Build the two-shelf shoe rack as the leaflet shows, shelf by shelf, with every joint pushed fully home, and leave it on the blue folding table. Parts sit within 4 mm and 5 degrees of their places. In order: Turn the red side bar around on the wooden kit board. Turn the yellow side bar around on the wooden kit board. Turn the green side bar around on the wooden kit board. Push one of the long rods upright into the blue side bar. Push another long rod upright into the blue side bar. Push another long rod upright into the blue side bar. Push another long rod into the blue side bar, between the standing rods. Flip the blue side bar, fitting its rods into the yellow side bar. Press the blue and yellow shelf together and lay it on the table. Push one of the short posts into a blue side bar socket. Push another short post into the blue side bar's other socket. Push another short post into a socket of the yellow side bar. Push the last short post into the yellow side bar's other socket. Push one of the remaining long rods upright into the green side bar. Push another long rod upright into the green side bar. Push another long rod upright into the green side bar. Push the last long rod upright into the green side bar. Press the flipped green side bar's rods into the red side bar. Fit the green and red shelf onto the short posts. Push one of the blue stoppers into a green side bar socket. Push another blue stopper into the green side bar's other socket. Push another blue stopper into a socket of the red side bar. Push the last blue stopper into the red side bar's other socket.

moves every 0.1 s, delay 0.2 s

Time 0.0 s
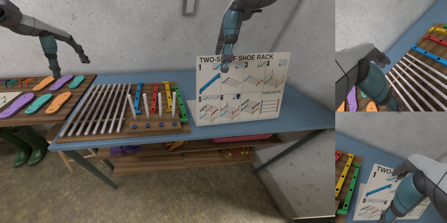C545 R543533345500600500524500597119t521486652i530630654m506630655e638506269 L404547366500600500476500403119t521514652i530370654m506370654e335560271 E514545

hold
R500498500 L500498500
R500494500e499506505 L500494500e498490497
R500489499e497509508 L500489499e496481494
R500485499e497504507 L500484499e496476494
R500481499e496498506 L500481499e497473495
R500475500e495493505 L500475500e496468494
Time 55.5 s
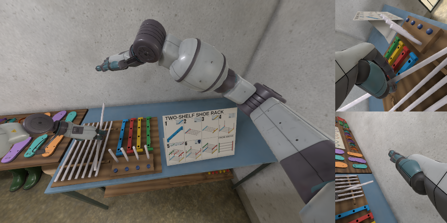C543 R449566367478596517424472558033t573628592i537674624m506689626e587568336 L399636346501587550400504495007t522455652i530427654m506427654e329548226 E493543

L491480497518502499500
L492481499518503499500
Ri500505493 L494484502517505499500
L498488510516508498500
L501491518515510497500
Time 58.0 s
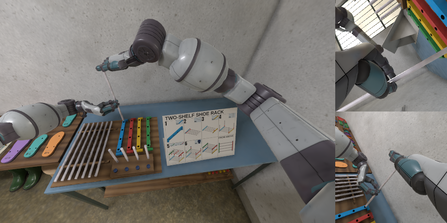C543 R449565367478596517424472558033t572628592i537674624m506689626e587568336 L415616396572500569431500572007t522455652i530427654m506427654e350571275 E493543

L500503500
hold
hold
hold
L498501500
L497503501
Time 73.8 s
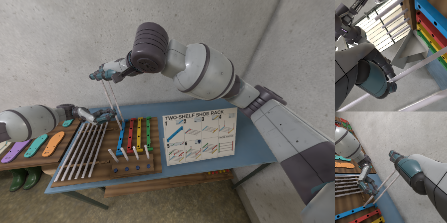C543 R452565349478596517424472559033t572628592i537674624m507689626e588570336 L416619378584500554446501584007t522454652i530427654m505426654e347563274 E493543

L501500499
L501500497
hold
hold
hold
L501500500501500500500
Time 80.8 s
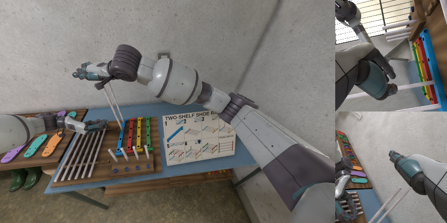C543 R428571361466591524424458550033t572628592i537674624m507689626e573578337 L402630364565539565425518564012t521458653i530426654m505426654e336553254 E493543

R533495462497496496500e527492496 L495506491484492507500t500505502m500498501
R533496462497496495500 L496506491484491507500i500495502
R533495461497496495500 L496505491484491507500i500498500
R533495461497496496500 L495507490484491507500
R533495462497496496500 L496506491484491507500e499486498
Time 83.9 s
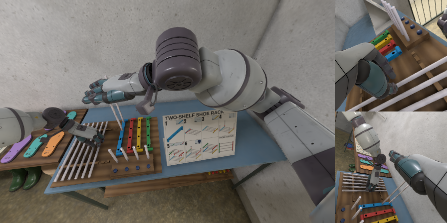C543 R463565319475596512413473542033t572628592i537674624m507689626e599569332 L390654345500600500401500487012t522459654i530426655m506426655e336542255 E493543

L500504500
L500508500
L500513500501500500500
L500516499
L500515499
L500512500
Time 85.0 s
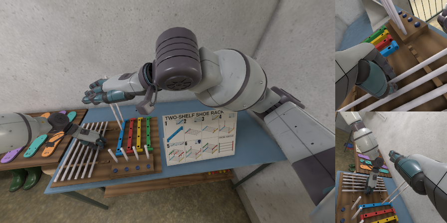C543 R463565319475596512413473542033t572628592i537674624m507689626e599570332 L390663345500600501401500487011t522457653i530426655m506426655e337546257 E493543

Lt500501500i500505500
Li500501500
Lt500495499i500503499m500503499
Lt501488497i500506497m500504498
Lt502484495i500510496m500506498
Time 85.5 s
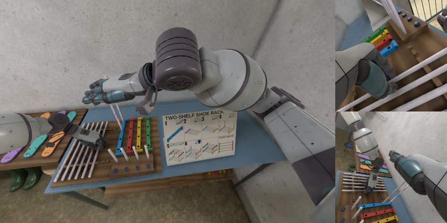C543 R463565319475596512413473542033t572628592i537674624m507689626e599570332 L390663345500600501401500487010t521457653i530427655m506426655e337546257 E493543

hold
hold
L500494500
L500485500501500500500
L500474499504501500500e495487487
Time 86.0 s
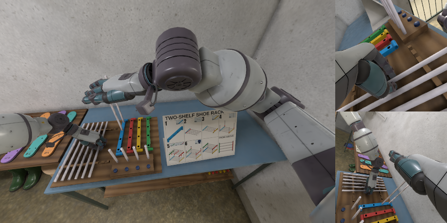C543 R463565319475596512413473542033t572628592i537674624m507689626e599570331 L390663344500600501401500487007t522455653i530427654m505427654e337546257 E493543

L499468498507501500500
L500469498512501500500
L500475496515502500500
L500477496517502500500
L500478497519502500500
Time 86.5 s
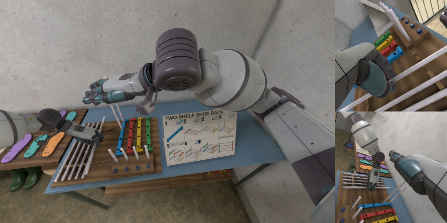C543 R463565319475596512413473542033t572628592i537674624m507689626e599570331 L390649345500599515401501489007t522455653i530427654m505427655e332541244 E493543

L500479497519503500500
L500479497519503500500
L500479497519502500500
L500480496519502499500
L500480497519502499500
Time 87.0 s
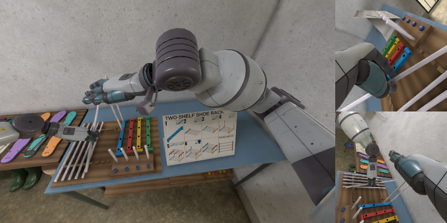C543 R463565319475596512413473542033t572628592i537674624m507689626e599570331 L390637344501588548400504494007t522455653i530427654m505427655e328543223 E493543

L500481497518503500500
L501482497518504500500
L503484497517505499500
L506488495516508497500
L508491493514511496500
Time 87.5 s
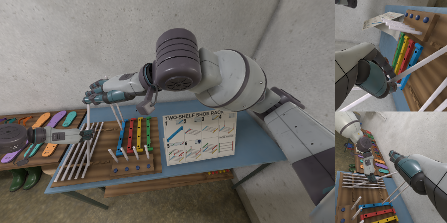C543 R463565319475596512413473542033t572628592i537674624m507689626e599570331 L391625344504567574400505501007t522455653i530427654m505427655e328544208 E493543

L511494493513512496500
L512494493513513496500
L513495493513514496500
L513495493513515496500
L513495493512515495500
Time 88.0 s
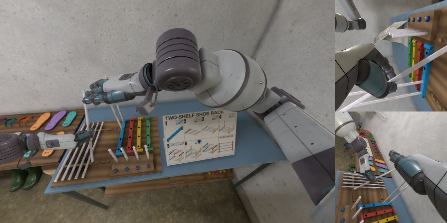C543 R463565319475596512413473542033t572628592i537674624m507689626e599570331 L397620340525545585403509524007t522455653i530427654m505427655e328545207 E493543

L512495493512514495500
L512496494512514496500
L513495494512514496500
L513495494512514496500e500500521
L514496494512514496500
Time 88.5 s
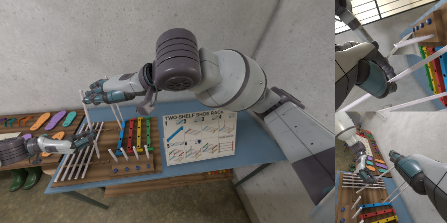C543 R463565319475596512413473542033t572628592i537674624m507689626e599570331 L405616336551523583414507551007t522455653i530427654m505427655e328546214 E493543

L514495496512513496500
L515497498510512496500t501486495m501506497
L517498505508509497500
L520501511505506498500
L520505514502503499500
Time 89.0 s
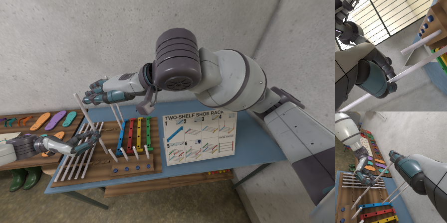C543 R463565319475596512413473542033t572628592i537674624m507689626e599570331 L413613334570502571429501570007t522455653i530427654m506427654e329547227 E493543

L517507515501501500500
L510510510e503500517
L504511503
L501509500
L500506500
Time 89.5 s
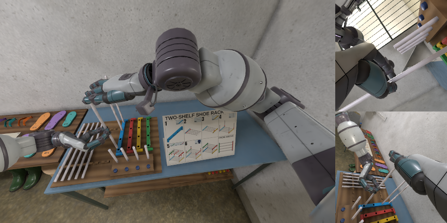C543 R463565319475596512413473542033t572628592i537674624m507689626e599570331 L422616340573498568432499573007t522455652i530427654m506427654e331549238 E493543

L500503500
hold
hold
hold
R490502504500500501500
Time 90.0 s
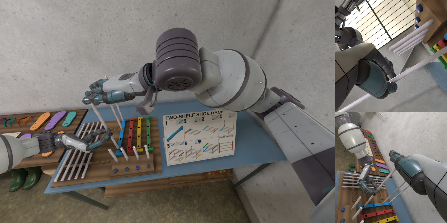C543 R463565319475596512413473542033t572628592i537674624m507689626e599570331 L422619340573499568432499573007t522455652i530427654m506427654e331549239 E493543

R479505509501500503500 L499501500
R467509515502500504500 L498503500
R458511520503500505500e471514506 L498504500
R454512522503500505500 L498504501
R453512521503500506500 L499503500
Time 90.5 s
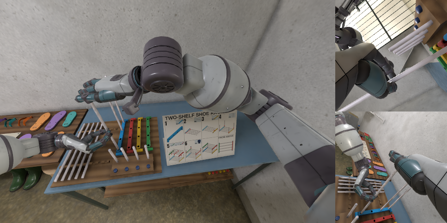C543 R450568325471595514415467541033t572628592i537674624m507689626e589574334 L422620340573499568432499573007t522455652i530427654m506427654e331550239 E493543

R453513521503500506500 L500503500
R454512521503500506500
R455513521503500506500 L500502500
R458514520503500506500e472516498 L500502500
R469518515502500505500e482516496 L500502500
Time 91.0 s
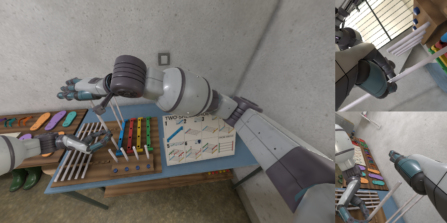C543 R424575337462591518418458539033t572628592i537674624m507689626e571584335 L421621340573499568432499573007t522455652i530427654m506427654e331550240 E493543

R482520508502500504500e492517494 L500502500
R494518503
R499514501
R501508500
R500503500
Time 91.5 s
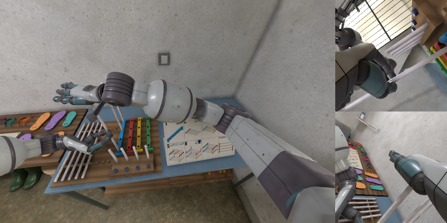C543 R415584341458588520420453538033t572628592i537674624m507689626e566590333 L421622340573499568432499573007t522455652i530427654m506427654e332550240 E493543

L500501500
hold
R500501500
R500503500 L500501500
R500506500 L500503500
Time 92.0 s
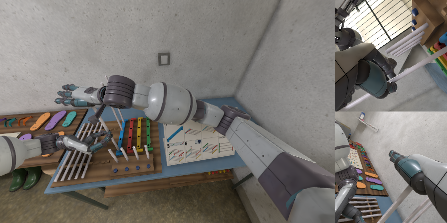C543 R415585341457588520420453538033t572628592i537674624m507689626e566591333 L422622340573499568432499573007t522455652i530427654m506427654e332550240 E493543

R500510500 L500505500
R500513500 L500505500
R500514500 L500504500
R500514500 L500503500t501489497i499507498m500504499
R500514500 Lt500496499i500502499m500501499
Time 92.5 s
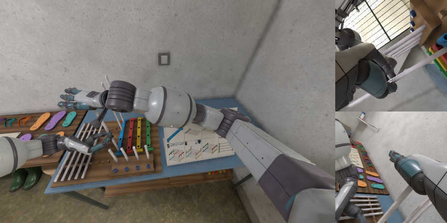C543 R415590341457588520420453538033t572628592i537674624m507689626e567595331 L422624340573499568432499573007t522455652i530427654m506427654e332551241 E493543

R500513500 Lt500501500i500499500m500499500
R500514500
R500516501 Lt500501500i500499500m500499500
R499519502 Li500499500m500499500
R499520503 L499501502t499502500i500497500m500497500
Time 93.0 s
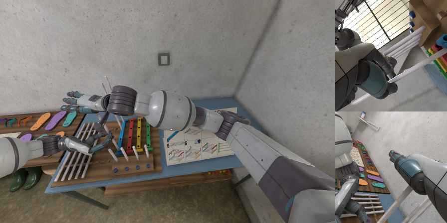C543 R415593342458588521420453538033t572628592i537674624m507689626e567597331 L421625340573499568432499573011t522457653i530426654m506426654e332552242 E493543

R498520503 Lt499504500i500497500m500496500
Lt499504499
R497520503 Lt500503500i500498500
Lt500502500m500499500
hold
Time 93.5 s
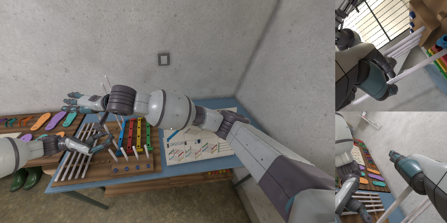C543 R415593342460589520419455538033t572628592i537674624m507689626e567596331 L421625340573499568432499573019t522461653i530422654m506422654e332552242 E493543

Lt500501500i500499500
hold
hold
L498500503
L497500504
L498500504
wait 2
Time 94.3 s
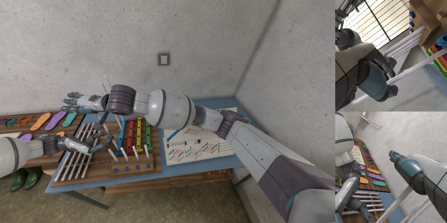C543 R415593342460589520419455538033t572628592i537674624m507689626e566595331 L421624340573499568432499573021t521463653i530421654m506421654e332552242 E493543

R498512503e505510494 L493501498
R498503503 L487501492
R497484503 L480501487497499501500
R499464501 L477501485495498502500i500501500m500501500
R507453497500501501500 L480502489491496503500t500497500i500504500m500504500
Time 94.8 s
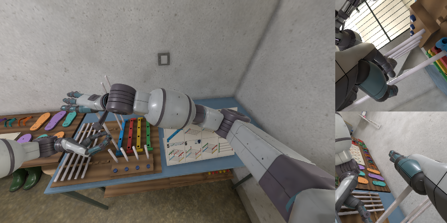C543 R415590341459589520420455538033t572628592i537674624m507689626e567594331 L417625336573500569431500573021t521463653i530421654m506421654e331551236 E493543

R517458493499503499500e504472510 L486505495487494504500
R530470491497505497500e514475508 L489506502485493505500i500504500
R541480489496506495500 L490506505484492506500t500501500i499500500m500501500
R548487487496507493500 L490507506483492506500t500496499i499503499m500502499
R550487485496508493500 L490505505483492506500t500499500i500501500m500501500
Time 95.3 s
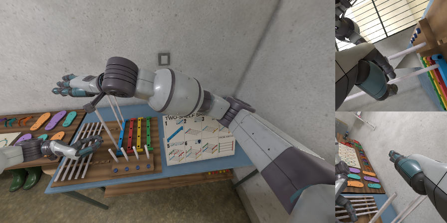C543 R427572338463591520421458545033t572628592i537674624m507689626e571581336 L408628335564522574423509563014t522460653i530425654m506425654e329548227 E493543

R549489485496508492500 L489505505484492506500t500498500i500502500
R545490487496507492500e525479500 L489506505484492506500t501494499i500504499m500502500
R534493491496505494500e519482500 L490506506484493506500t500501500i500499500m500499500
R521496494497504496500 L490506507484493506500t500501500i500499500m499500500
R510500498 L490508507483492506500t499503501i500497501m500499500
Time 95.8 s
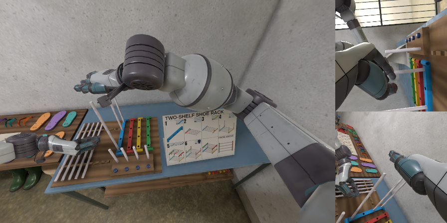C543 R451565331476595518424470557033t572628592i537674624m507689626e584573336 L401631338549551571414517547007t522456652i530429653m506427654e329545225 E493543

L489505507483492506500e500498501
R500501500 L490506506484492506500e500499503
L490507506484492506500e501498508
L490506508484492505500
L490505508483492506500
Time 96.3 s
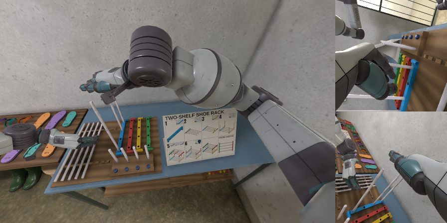C543 R454565330478596517424472559033t572628592i537674624m507689626e586571336 L395636341532575557406519528012t521459653i530426654m506426654e329544227 E493543

L490508507483492506500e502497516
L490506508484492506500e502498515
L489507508484492506500
L490506508484492506500
L490507508483492506500e505497523
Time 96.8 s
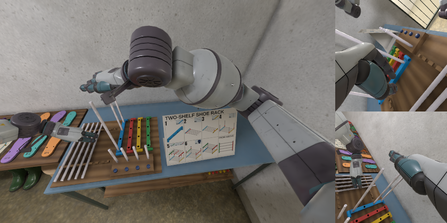C543 R454565330478596517424472559033t572628592i537674624m507689626e585571336 L389639344517592536401515508012t521459653i530426654m506426654e330541235 E493544

L490508508483492506500e506499524
L490509508484493506500
L490510508486493506500
L492518506488494505500
L495524504492496503500
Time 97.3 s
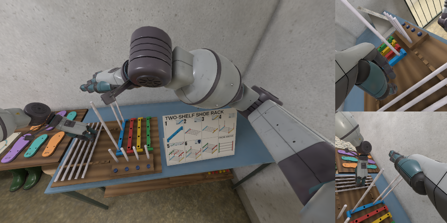C543 R454565330478596517424472559033t572628592i537674624m507689626e586571336 L383645348503600508400504491012t521459653i530426654m506426654e334540249 E493543

L498524502496498502500e504513512
L499519500e502513505
L500510499500500500500e501507502
hold
L500501499
